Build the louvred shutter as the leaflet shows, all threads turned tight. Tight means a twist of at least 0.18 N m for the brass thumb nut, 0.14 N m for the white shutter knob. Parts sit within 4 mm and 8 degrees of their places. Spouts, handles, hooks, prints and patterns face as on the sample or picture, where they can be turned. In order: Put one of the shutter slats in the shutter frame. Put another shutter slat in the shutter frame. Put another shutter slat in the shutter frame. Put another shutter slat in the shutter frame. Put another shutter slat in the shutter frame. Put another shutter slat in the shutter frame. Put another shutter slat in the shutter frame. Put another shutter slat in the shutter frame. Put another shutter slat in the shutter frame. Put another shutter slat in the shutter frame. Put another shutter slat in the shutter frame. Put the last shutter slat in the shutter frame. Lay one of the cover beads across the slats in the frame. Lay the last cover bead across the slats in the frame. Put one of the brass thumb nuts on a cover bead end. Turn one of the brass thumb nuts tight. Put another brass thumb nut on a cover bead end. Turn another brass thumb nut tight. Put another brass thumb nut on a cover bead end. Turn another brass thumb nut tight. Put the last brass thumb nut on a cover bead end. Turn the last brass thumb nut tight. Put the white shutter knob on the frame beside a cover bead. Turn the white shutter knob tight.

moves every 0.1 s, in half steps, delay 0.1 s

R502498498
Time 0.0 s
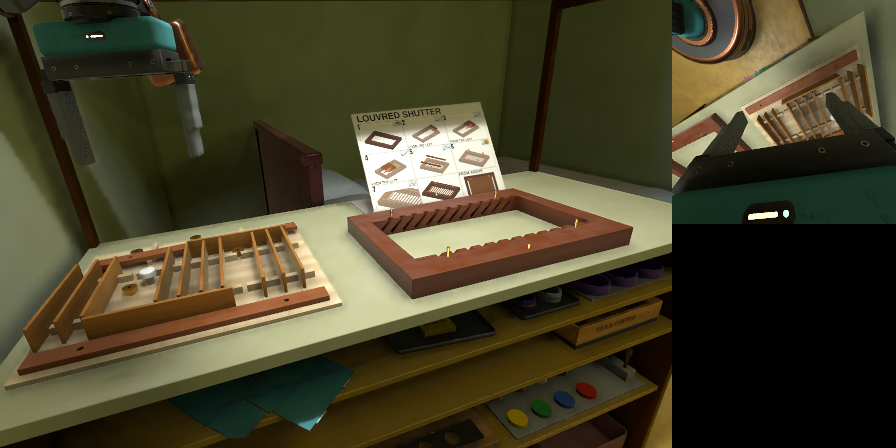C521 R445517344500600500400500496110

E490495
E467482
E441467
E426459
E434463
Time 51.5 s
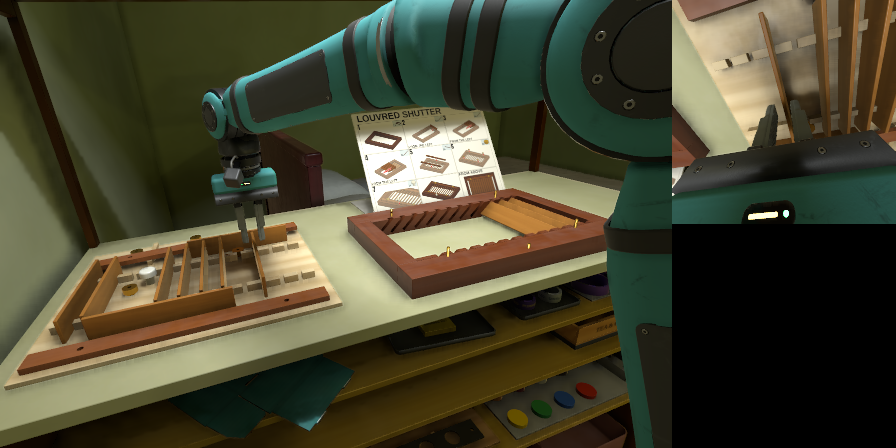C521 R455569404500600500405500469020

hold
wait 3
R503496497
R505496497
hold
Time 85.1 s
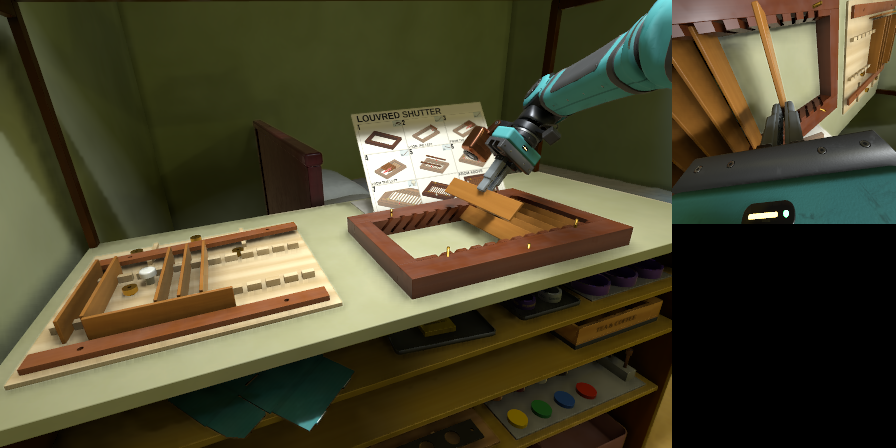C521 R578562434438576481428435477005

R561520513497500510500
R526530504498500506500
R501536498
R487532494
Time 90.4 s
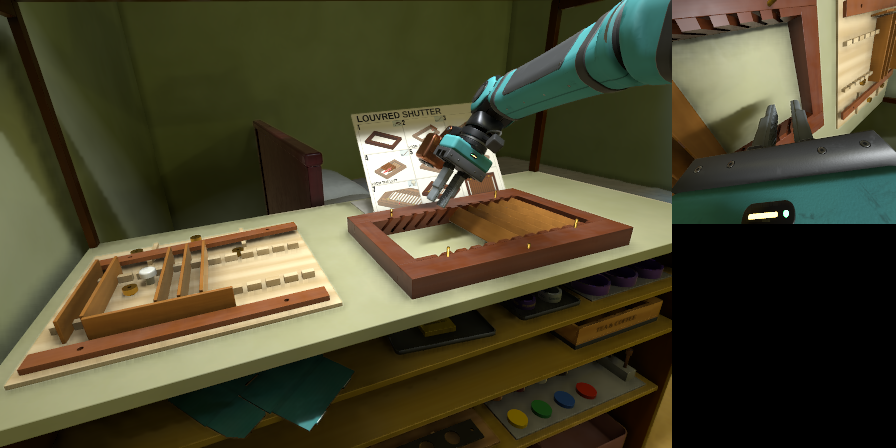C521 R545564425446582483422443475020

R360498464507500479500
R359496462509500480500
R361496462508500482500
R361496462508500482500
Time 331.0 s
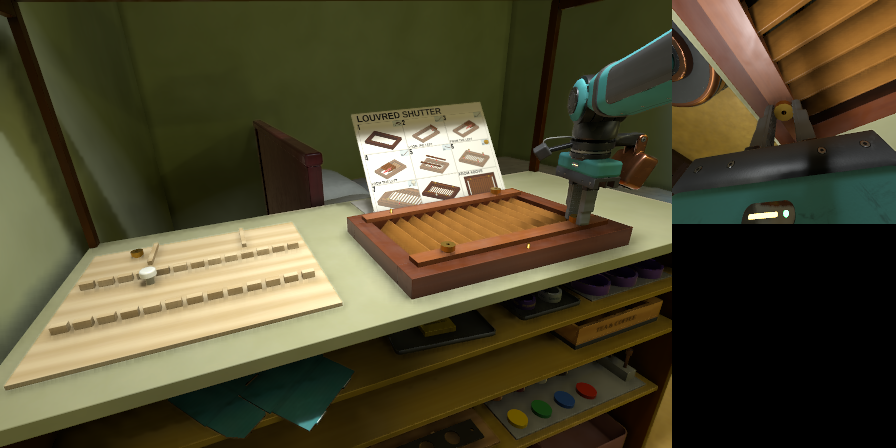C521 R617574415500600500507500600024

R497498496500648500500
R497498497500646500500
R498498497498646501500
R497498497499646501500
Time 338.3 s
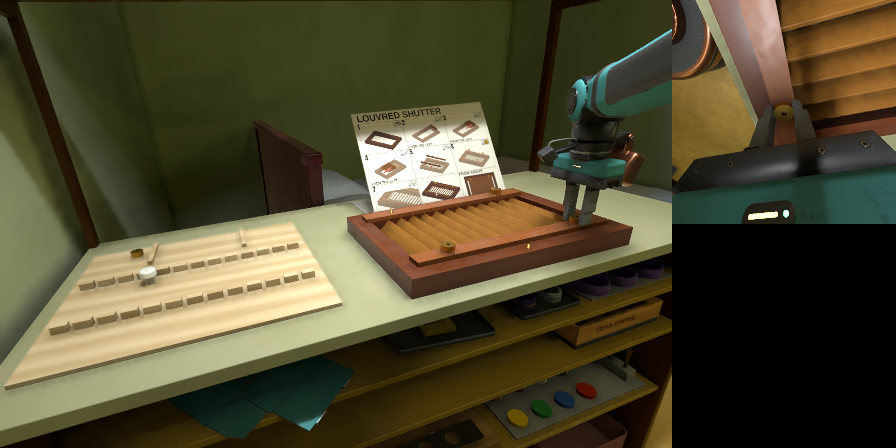C521 R617575415500600500469500595025

R501498498500528500500
hold
hold
hold
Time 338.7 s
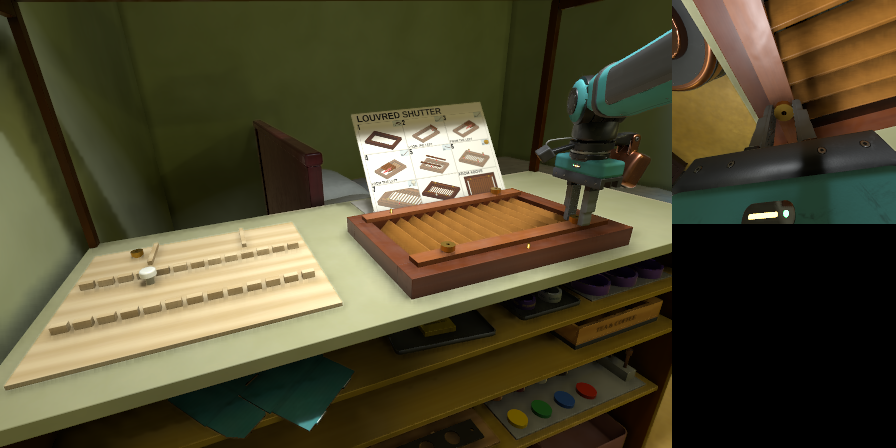C521 R617575415500600500481500598024

hold
R498498498500518500500
R498498498500536500500
R498498498500552500500
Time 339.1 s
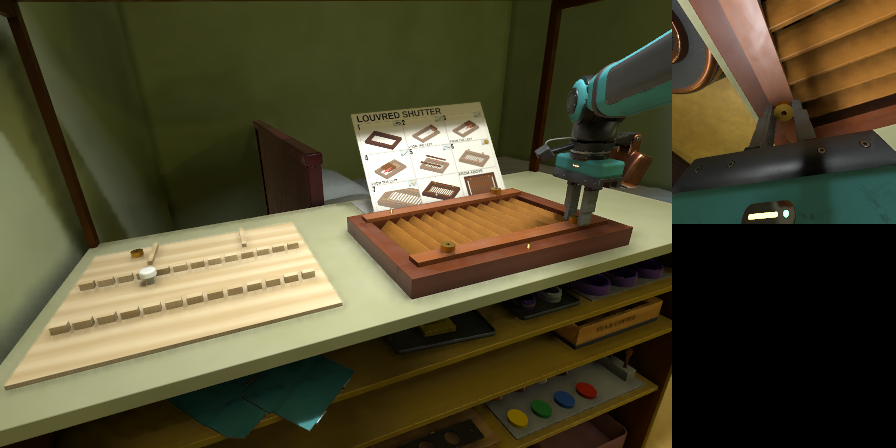C521 R617575415500600500485500599024

R498498498500556500500
R498498498500558500500
R500498498500558500500
R500498498500558500500
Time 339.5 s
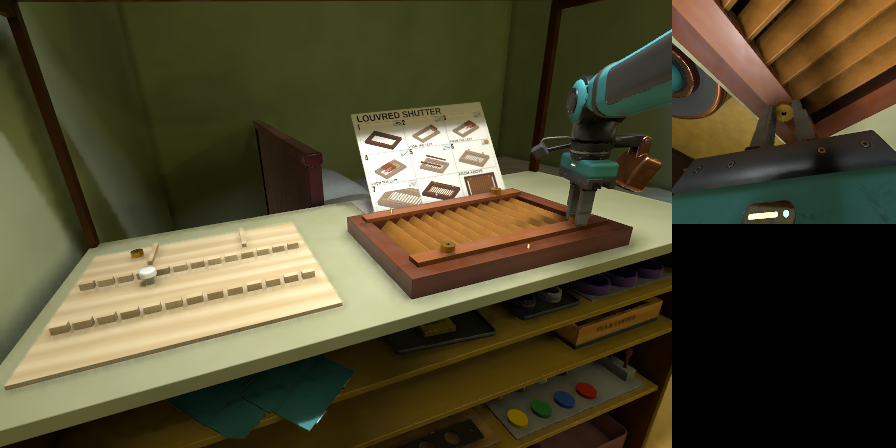C521 R617575415500600500515500599023

R500498498500490500500
hold
hold
hold
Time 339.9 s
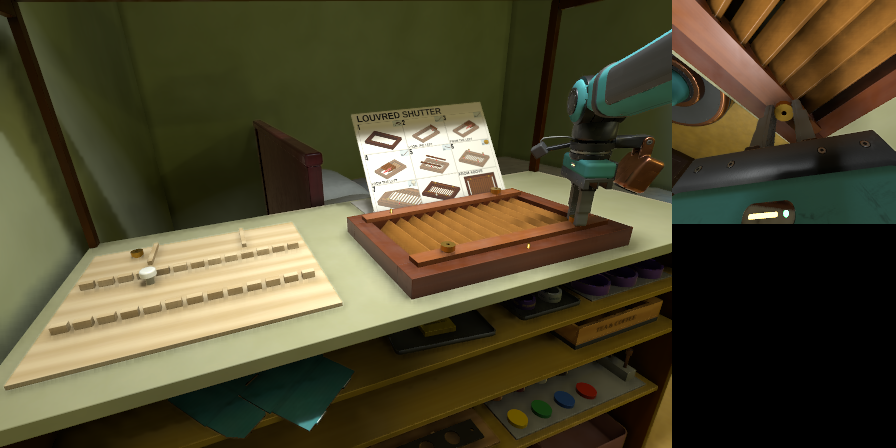C521 R617575415500600500518500598023

hold
R498498498500518500500
R498498498500536500500
R498498498500538500500
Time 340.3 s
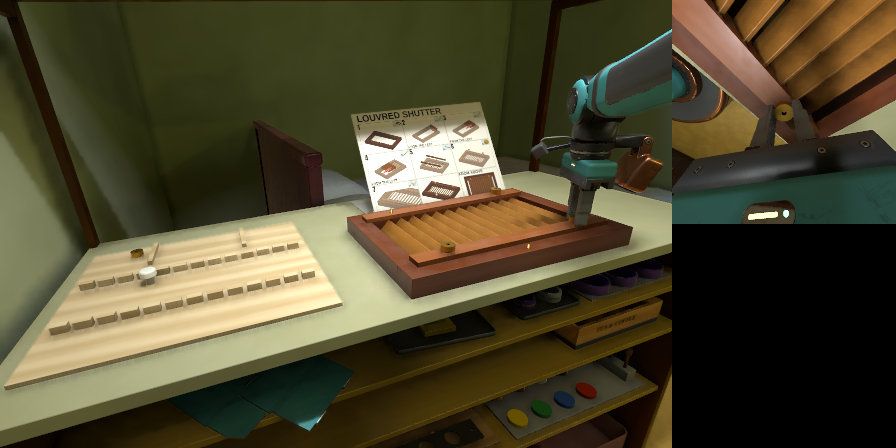C521 R617575415500600500519500598023

R498498498500526500500
hold
R499498498
hold
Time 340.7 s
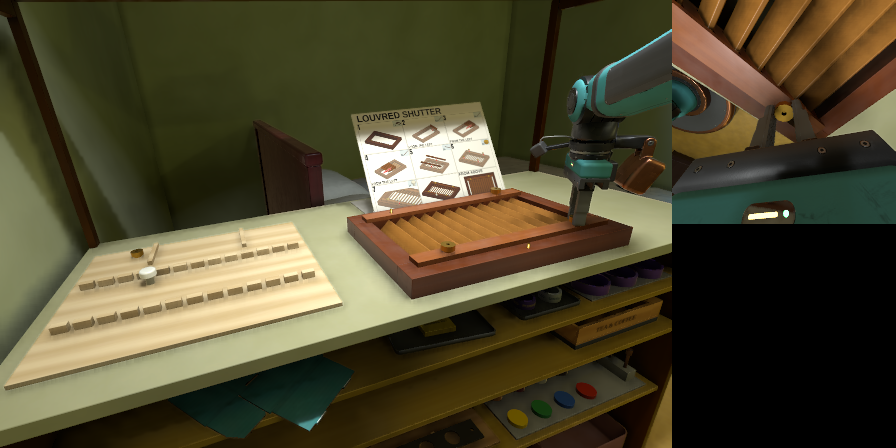C521 R617575415500600500532500595023

hold
R499498498500504500512
hold
hold
hold
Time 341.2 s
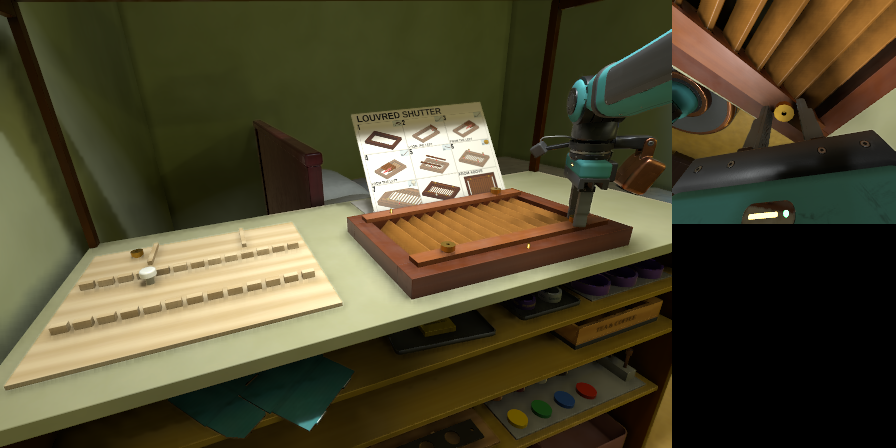C521 R617575415500600500533500594035

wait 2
R499490498500496500500
R499478498500488500500
R495462498502476499500
R489450497502466499500
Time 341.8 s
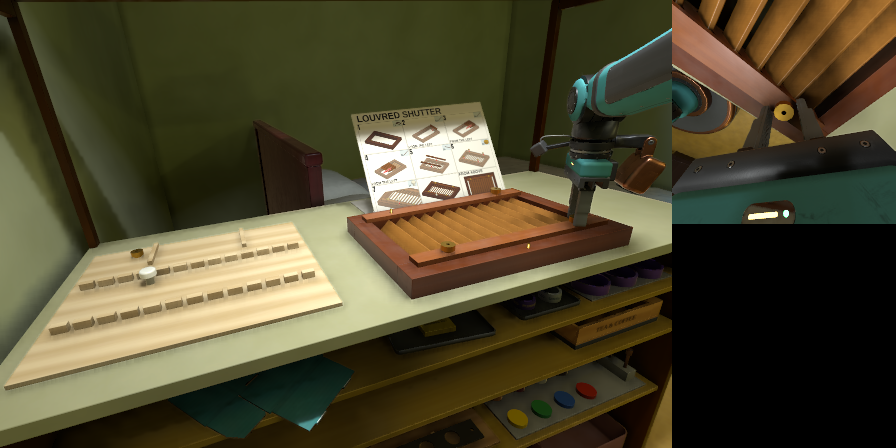C521 R617574415500600500532500595035

R468452499500458500500
R436466501500452500500
R403482505500450500500
R374494507500450500500
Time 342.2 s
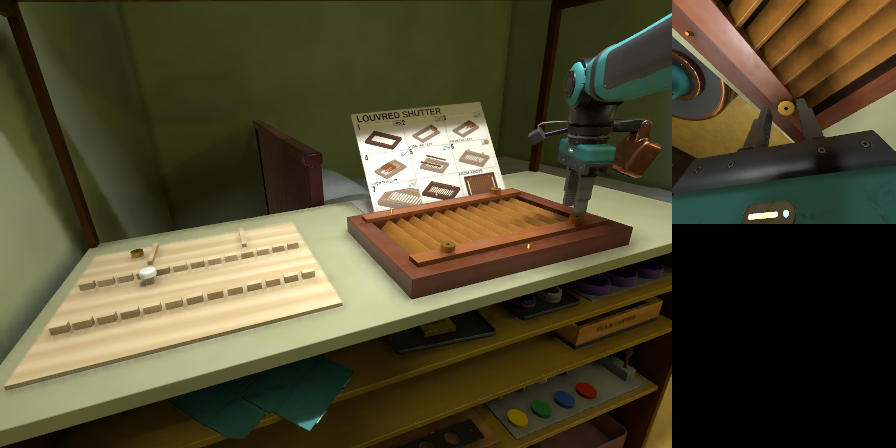C521 R613567415500600500511500599035

R358498506500452500500
R350500508500452500500
R349500508500452500500
R349500508500450502500
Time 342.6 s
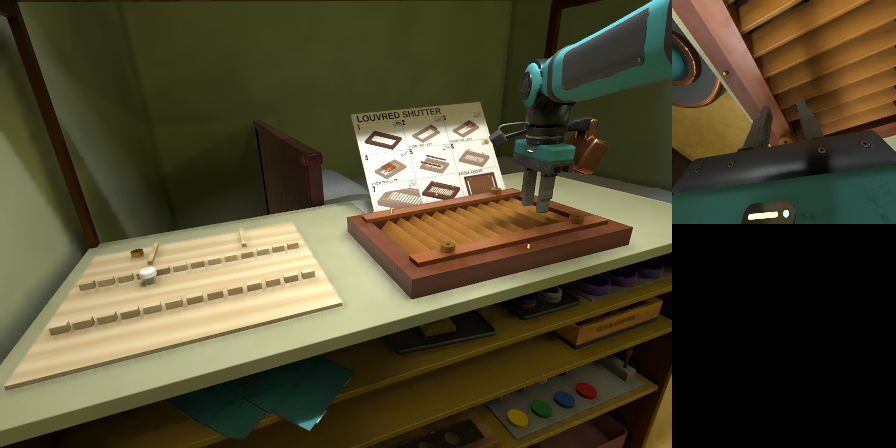C521 R592567416501600500484500599035

R348500508500450502500
R347500508499450502500
R347500508501452503500
R349500507501452503500
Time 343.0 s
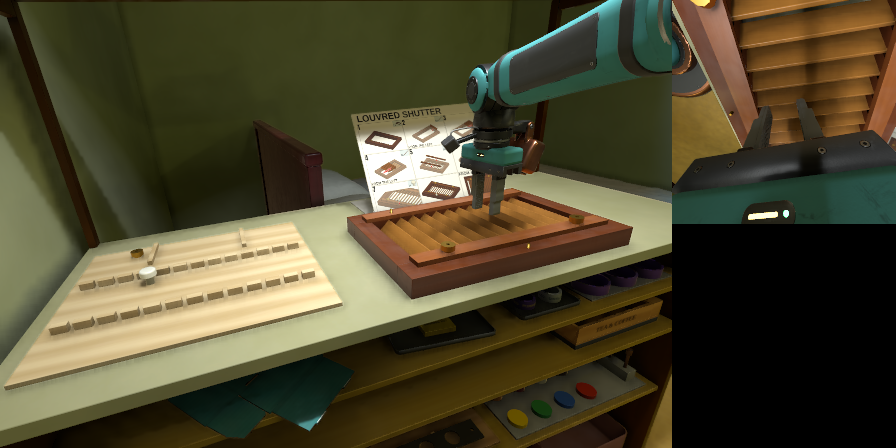C521 R568567418501600500458501591035

R349500508501452503500
R350500509500450500500
R348500507500450500500
R349500508500450500500
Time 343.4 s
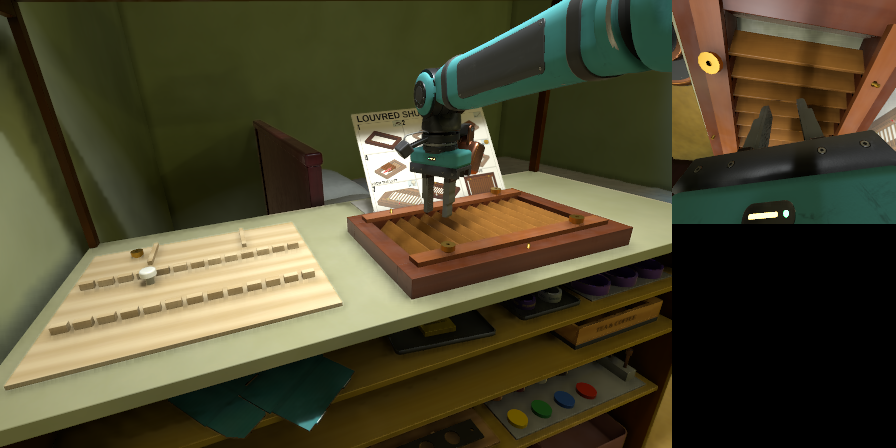C521 R545567419501600500435500576035

R349500509500450503500
R349498508500452503500
R348500509500452503500
R349500507501452502500
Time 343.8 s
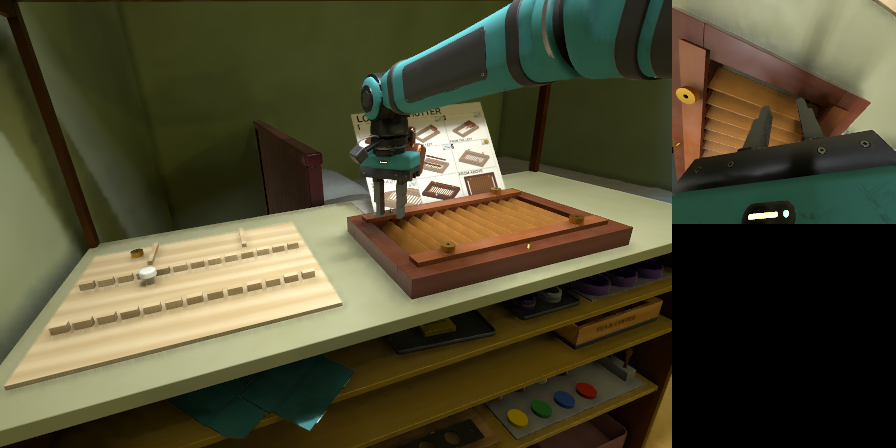C521 R521568421501600500417501556035

R348500509501450502500
R351500509501450502500
R350500509499450503500
R349500509499452503500
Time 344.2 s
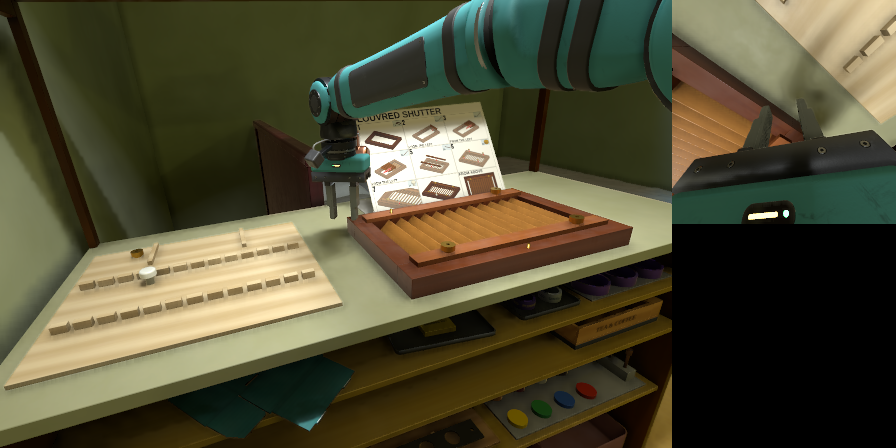C521 R496568422501600501405501531035

R350500509499452502500
R351500509500452502500
R352500509500450502500
R352500509500450500500
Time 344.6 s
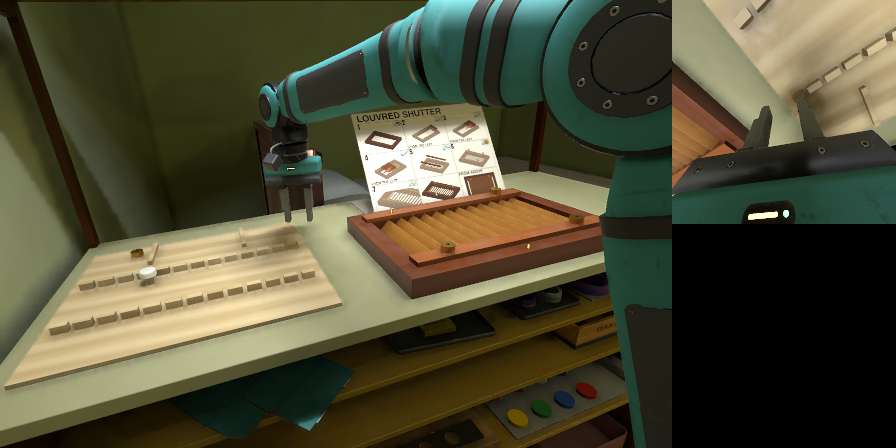C521 R472568424501600500400501505035

R350500507500450500500
R351500508500452500500
R351500508500452502500
R352500508500452502500
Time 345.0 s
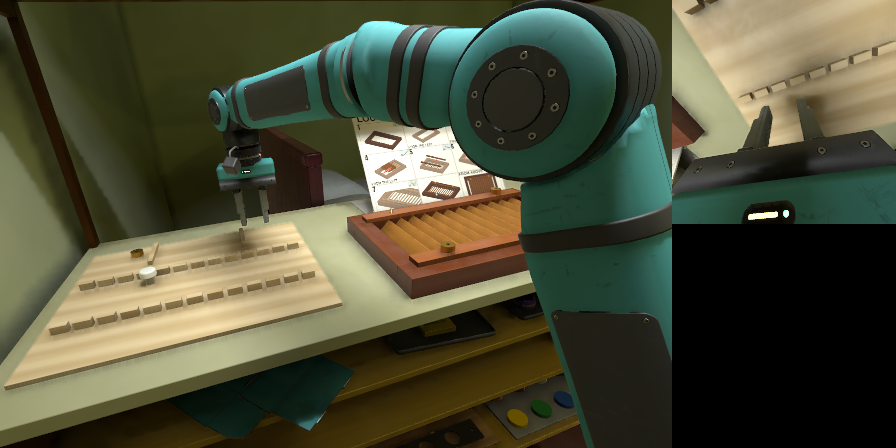C521 R448569425501600500403501477035

R351500507499450502500
R352500508499450502500
R353500507499450502500
R352500507499452502500
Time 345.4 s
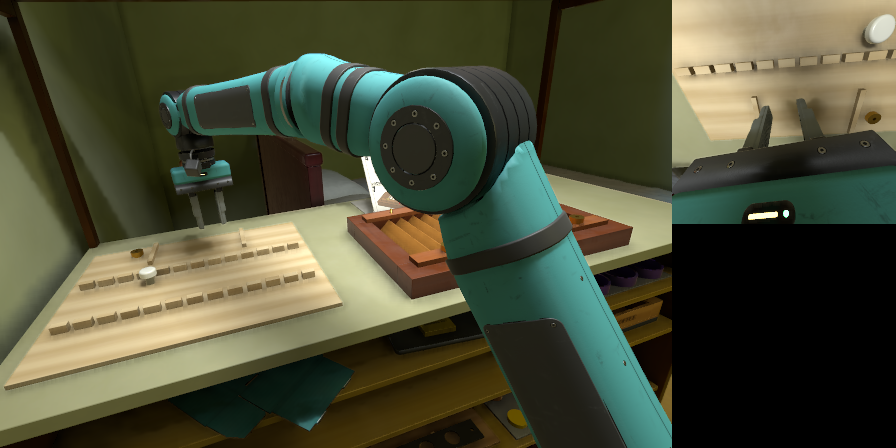C521 R425569427501600500412501452035

R353500507502452501500
R352500507502452501500
R360502507502452501500
R373508507499450501500
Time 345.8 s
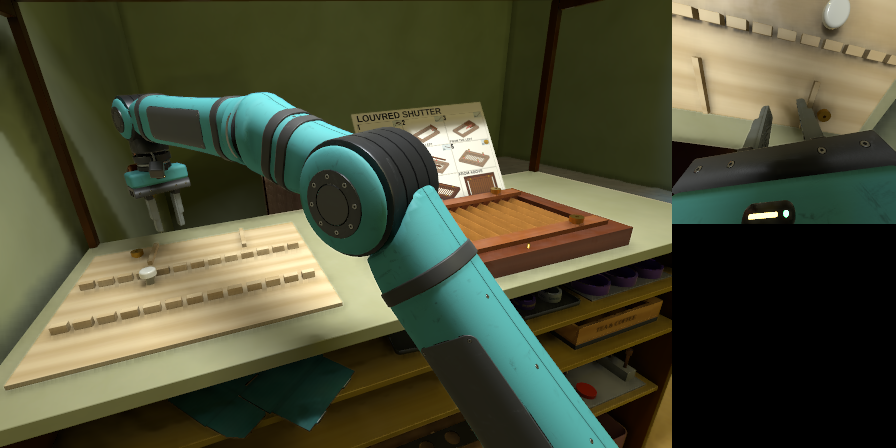C521 R401569428501600500429501430035

R398520505499450501500
R430534504500450500500
R462540501500456500500
R486534499500464500500
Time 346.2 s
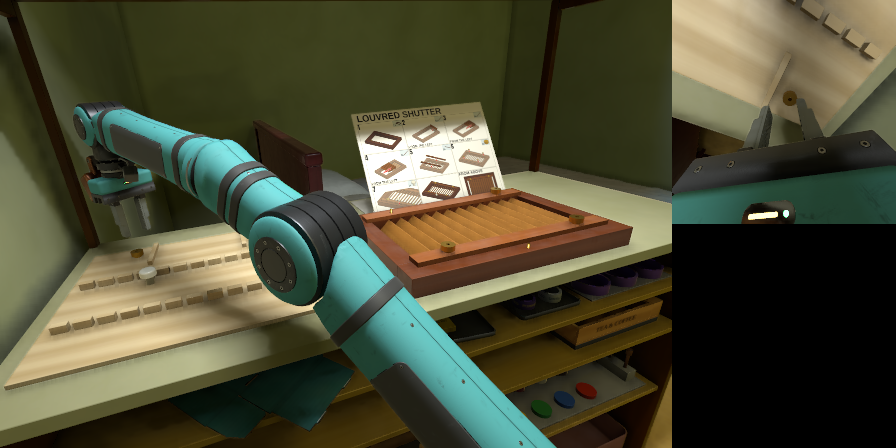C521 R382572430500600500450500413035

R496524497500474500500
hold
hold
hold
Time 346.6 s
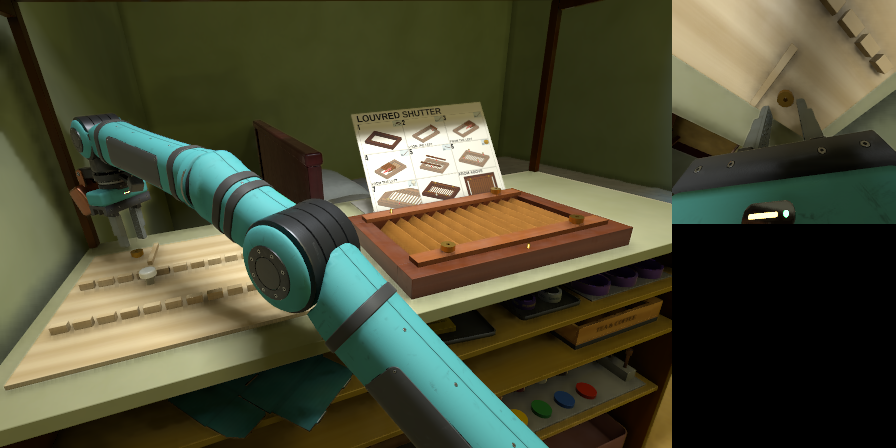C521 R380577430501600500466501406035

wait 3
R506496498
hold
hold
R506496498
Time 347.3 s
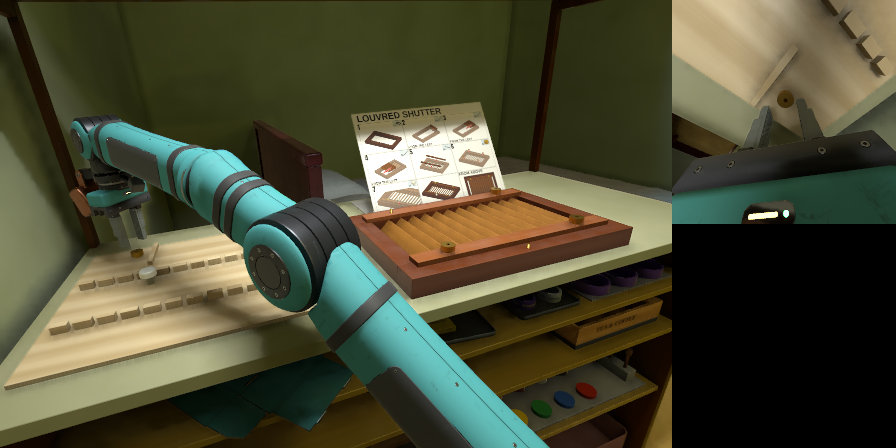C521 R380578430501600500467501406035

hold
hold
hold
R502506495500496500500
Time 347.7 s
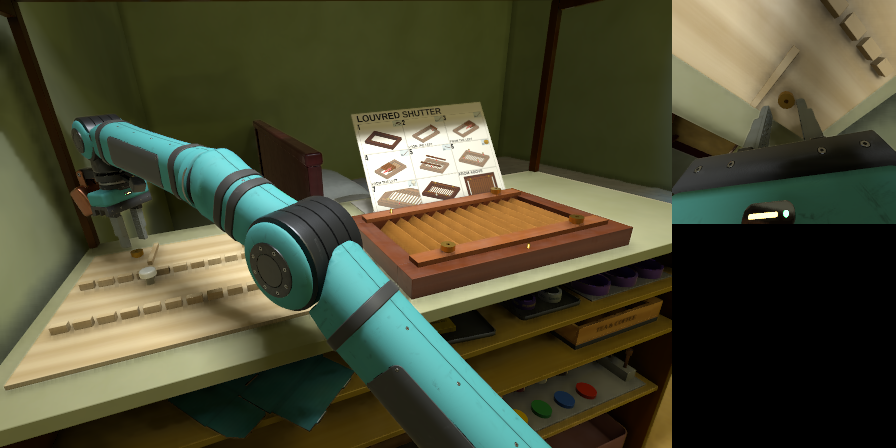C521 R381577430501600500467501406035

R502516493501494502500
R502528493501492502500
R502534493
R503532495500496500500
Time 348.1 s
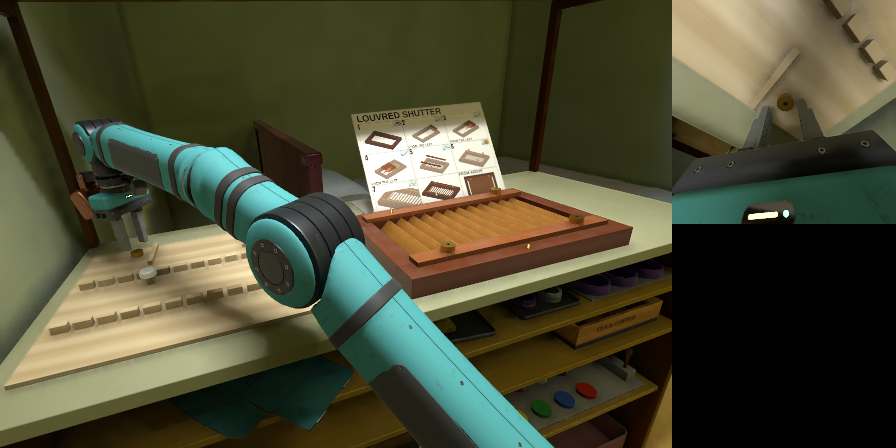C521 R381580429500600500469501405035

R503524495
R503512497
hold
hold
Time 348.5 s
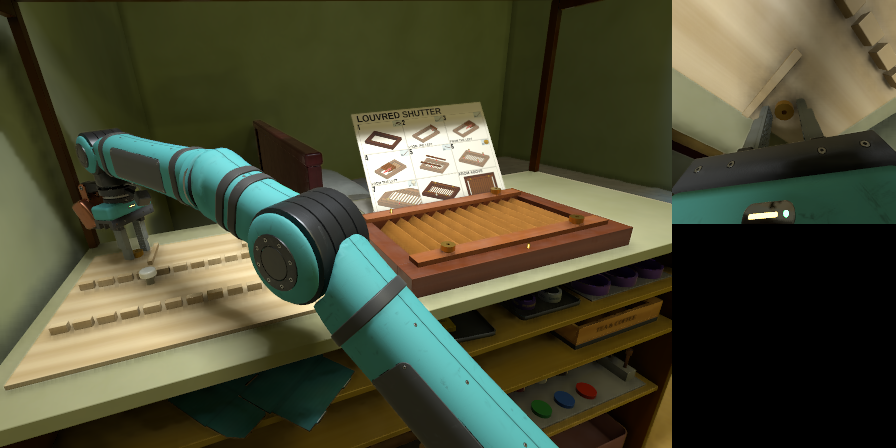C521 R381585429500600500471500404035

hold
R501498498500500500465
hold
hold
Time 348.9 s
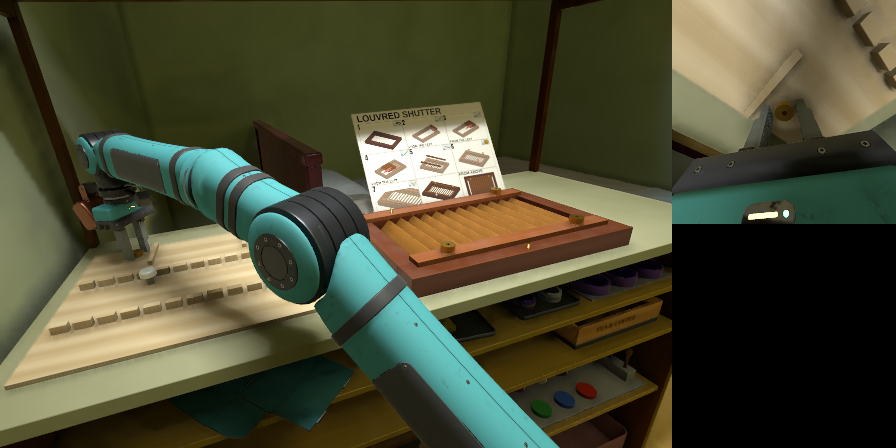C521 R381585429500600500471500404025

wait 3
R501490498
R501478498
R504454499
R504426499
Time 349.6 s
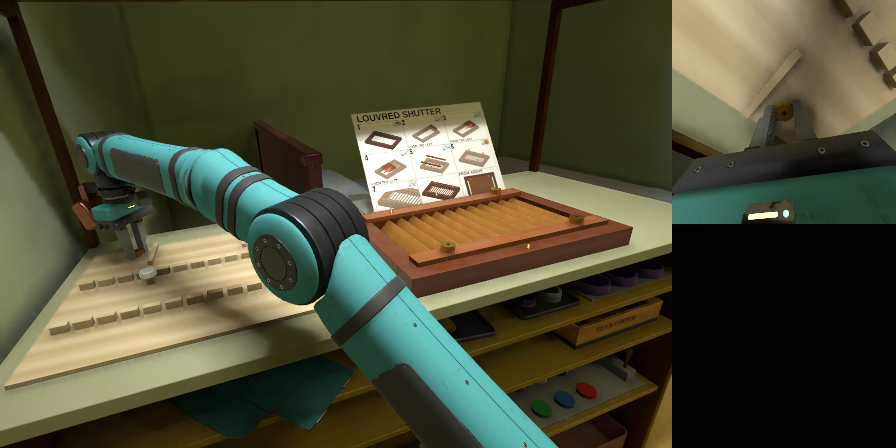C521 R380585429500600500471500404024

R516410499500496500500
R535412500500490500500
R568432502500480500500
R604454506500472500500
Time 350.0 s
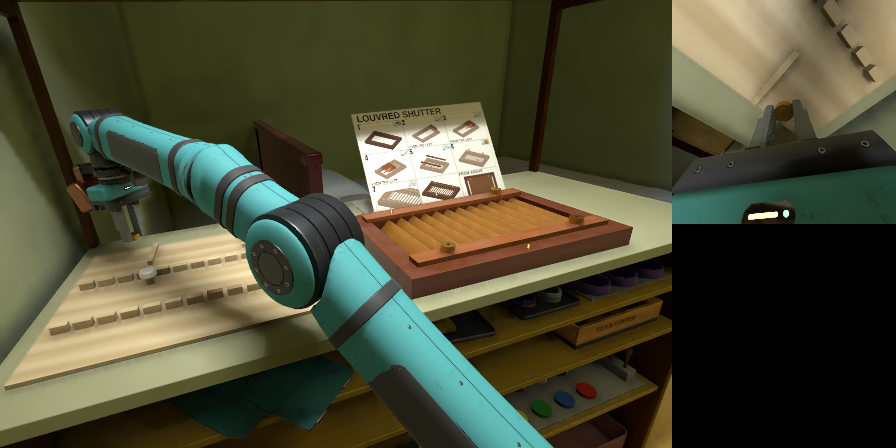C521 R382573429500600500472500404024

R630474508500464500500
R645486508500460500500
R647494506500458500500
R648496508500460500500
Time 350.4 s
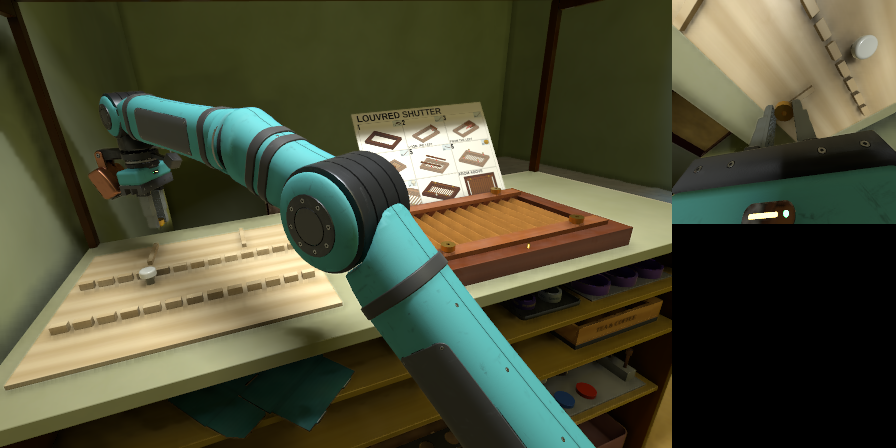C521 R400568430500600500489500401024

R648496507500460500500
R650494510500460500500
R650494508500458500500
R648494508500458500500
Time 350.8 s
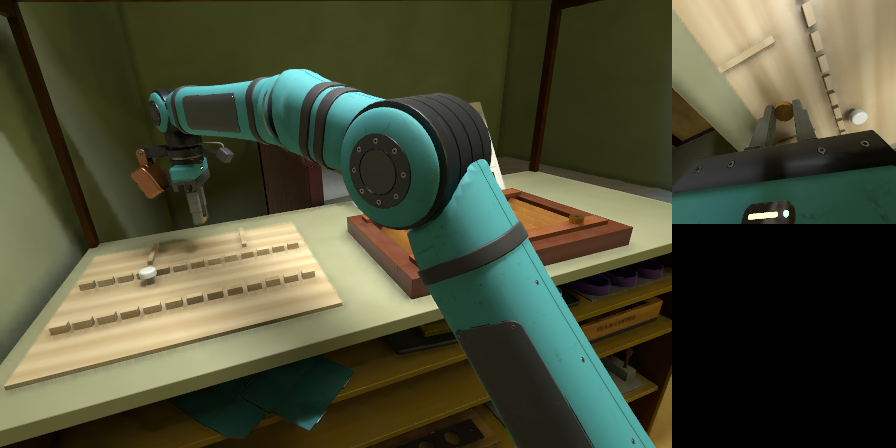C521 R423568432500600500512500401024

R649494509500458500500
R648494507500458500500
R648496508500460500500
R648496508501460498500
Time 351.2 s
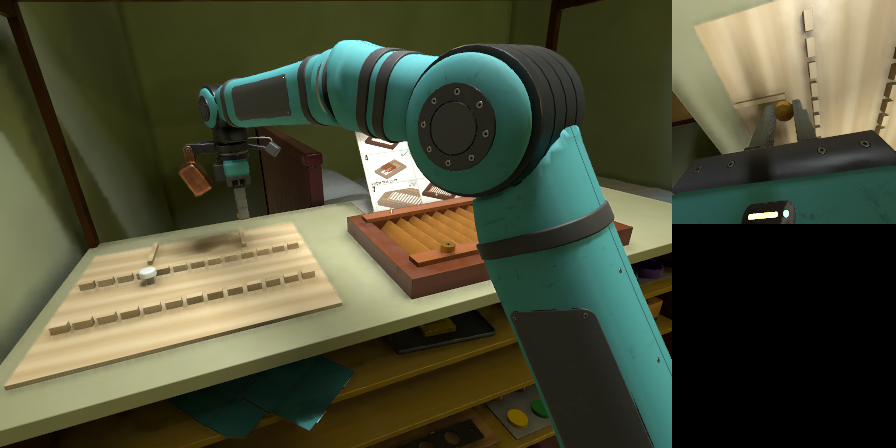C521 R446567434500600500535500406024

R647496508501460498500
R648494508501458498500
R648494507500458500500
R649494510500458500500
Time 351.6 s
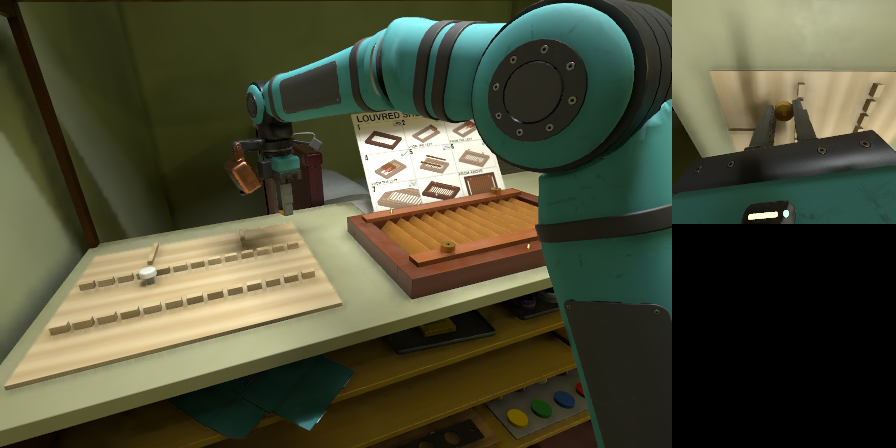C521 R469567435500600500555500417024

R648494513500460500500
R648496517501460498500
R646496523501460499500
R645496531500458497500
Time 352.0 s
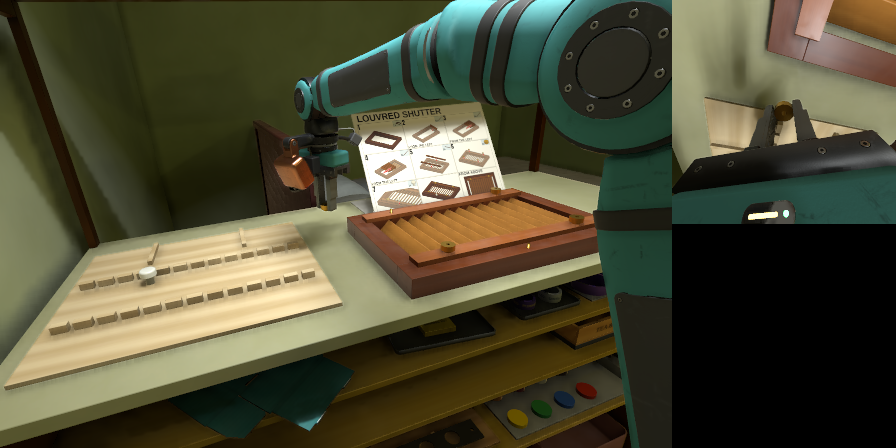C521 R493567437499600500573501431024

R637496536499458498500
R630498540499458498500
R614502535500460500500
R594510531502460499500
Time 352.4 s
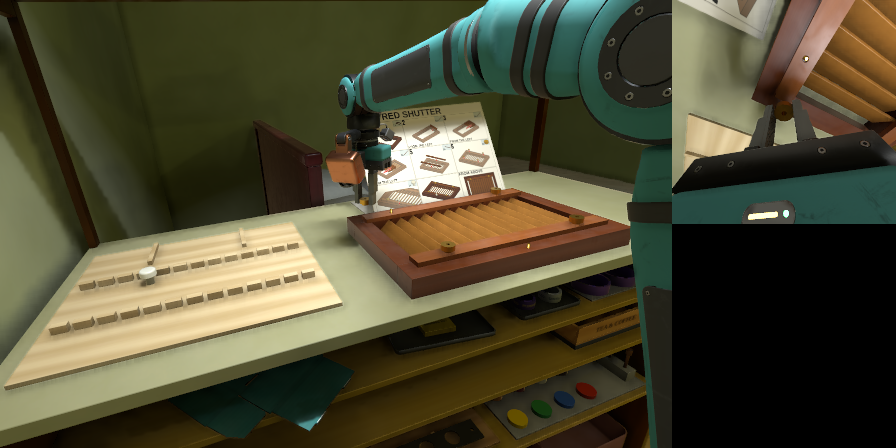C521 R515567443500600499587500450024

R566516520502462499500
R538520512502468499500
R518516504500478500500
R506510500500488500500
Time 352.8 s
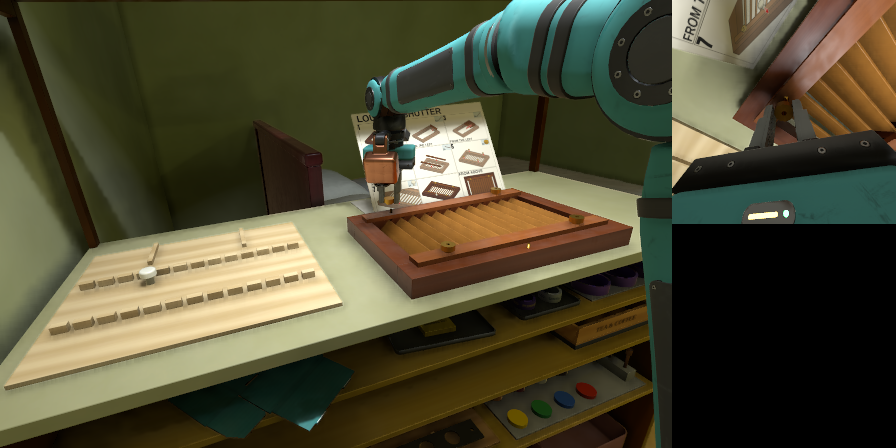C521 R527569447500600500595500469024

hold
hold
hold
hold
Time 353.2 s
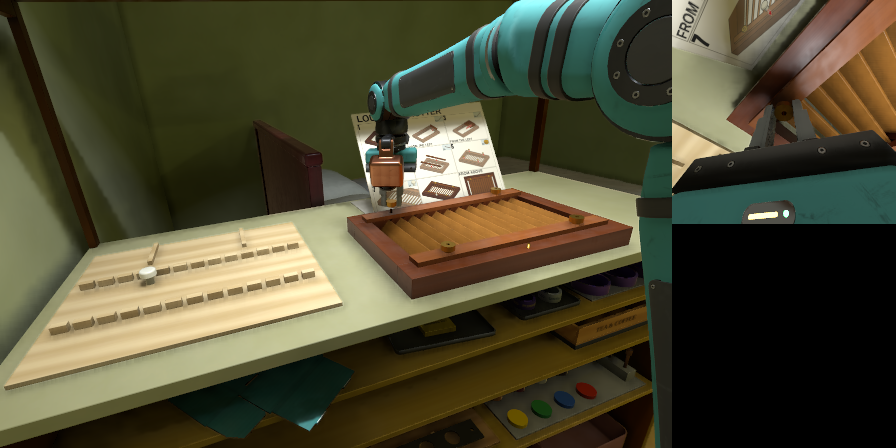C521 R528571447500600500597500474024

hold
hold
R499498498
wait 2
R499500498
R499502498
R499506498
R502508499
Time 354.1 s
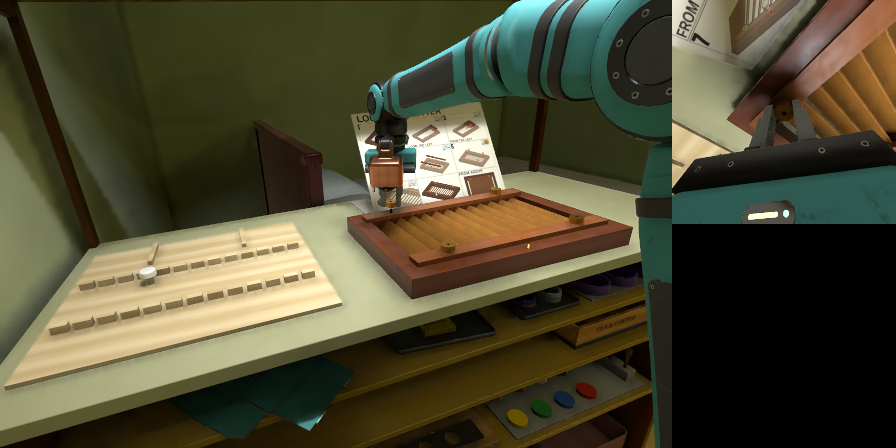C521 R528571447500600500597500474024

R502510499
R502510499
hold
R499504498
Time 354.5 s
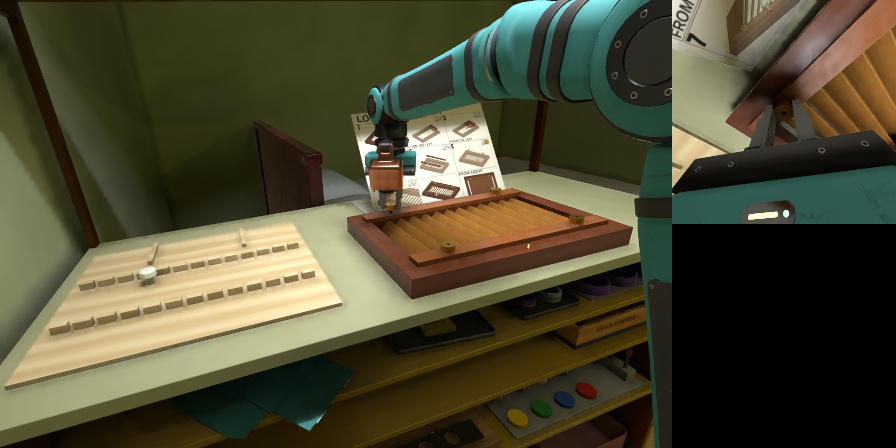C521 R528573447500600500597500474024

hold
hold
R501498498
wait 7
R501498498500542500505
R499500498500586500500
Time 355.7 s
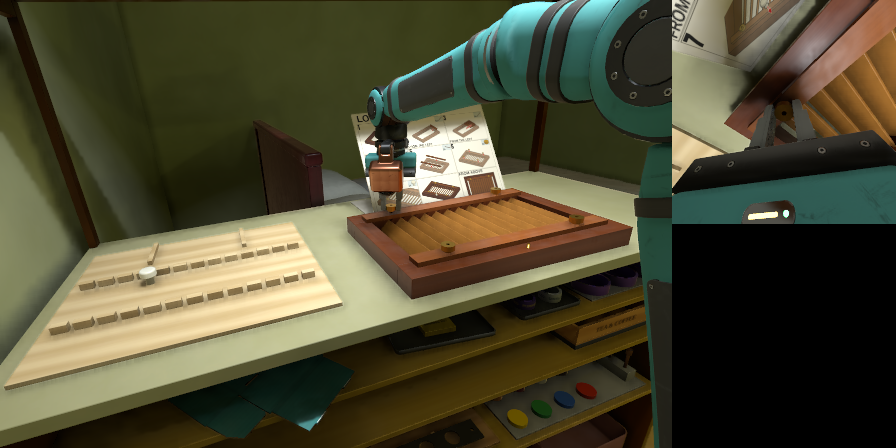C521 R528574447500600500597500474024

R499500498500624500500
R501500497500636500500
R501500497500638500500
R500500497500640500500
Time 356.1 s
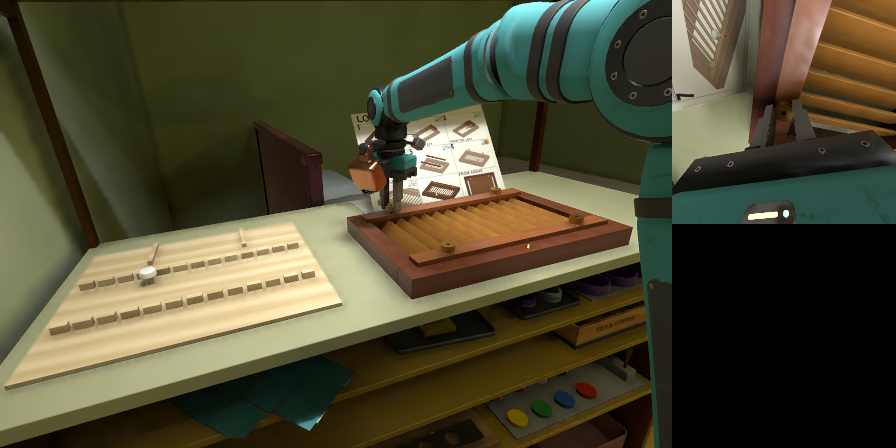C521 R528574447500600500563500422024

R499500497500640500500
R502500496500642500500
R501500496500640500500
R500500496500642500500
